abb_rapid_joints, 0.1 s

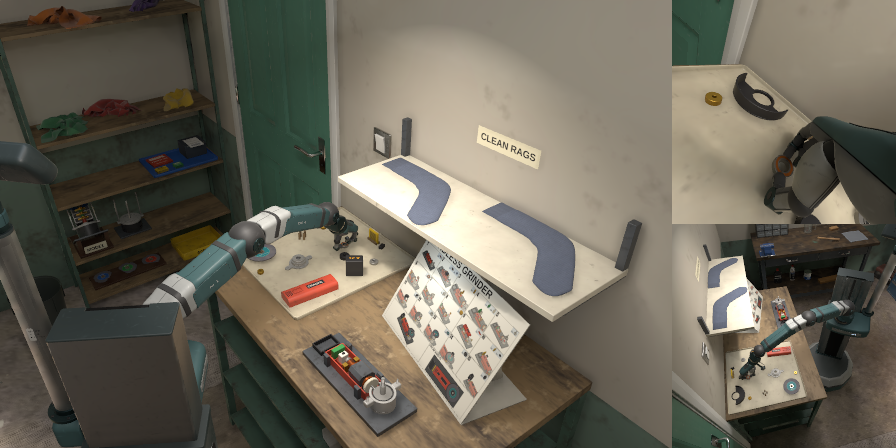R joints 41 71 40 31 14, 677 -505 0, 11 9 -99, 62 -78 0, 13, tips 17 26 106, 18 65 107, 6 44 72. Torso joints 577. Base. Camera -961 -395 1139, 84 -4 -54, -6 -100 -2
MoveAbsJ [40.9,70.8,40.2,31.2,13.5], vmax, fine, tool0;
g_MoveTo 13.5;
Set_thumb [17.0,25.9,106.4];
Set_index [17.5,64.8,107.4];
Set_middle [6.0,43.9,71.9];
Set_torso [576.7];
Set_base [0.0,0.0,0.0];

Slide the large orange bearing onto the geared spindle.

MoveAbsJ [41.0,70.9,40.1,31.3,13.5], vmax, fine, tool0;
g_MoveTo 0.0;
Set_thumb [17.0,29.3,105.3];
Set_index [18.5,60.8,106.6];
Set_middle [6.0,43.9,68.9];
